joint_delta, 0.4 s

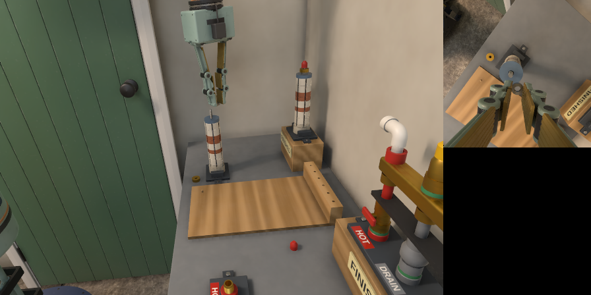R joints -19 39 107 0 33 -101, 738 245 277, 2 0 -100, 86 50 1, 18. Torso joints 220. Base. Camera 737 -580 534, 0 89 -46, 100 -5 -9

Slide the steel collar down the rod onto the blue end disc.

R490495516505497506497 B500500500
